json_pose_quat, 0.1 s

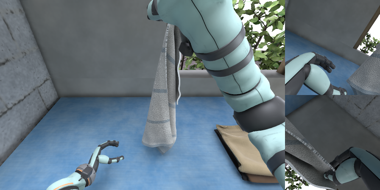R 562 -74 1365, 81 -56 -17, 57 82 0, 0, tips 15 32 104, 18 43 104, 3 39 105. L 467 92 935, 40 -87 -28, -91 -42 0, 50, tips 12 -8 105, 18 -71 105, 3 -71 105. Base. Head 0 26. Camera 153 1 1388, 84 0 -55, 0 -100 0
{"right": {"position": [0.562, -0.074, 1.365], "rotation": [0.614, 0.230, 0.730, -0.193], "gripper": 0.000, "thumb": [0.015, 0.032, 0.104], "index": [0.018, 0.043, 0.104], "middle": [0.003, 0.039, 0.105]}, "left": {"position": [0.467, 0.092, 0.935], "rotation": [0.323, 0.673, -0.431, 0.507], "gripper": 0.050, "thumb": [0.012, -0.008, 0.105], "index": [0.018, -0.071, 0.105], "middle": [0.003, -0.071, 0.105]}, "base": [0.000, 0.000, 0.000], "head": [0.002, 0.449]}

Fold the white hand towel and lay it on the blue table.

{"right": {"thumb": [0.020, 0.072, 0.078], "index": [0.016, 0.019, 0.089], "middle": [0.005, 0.025, 0.096]}}
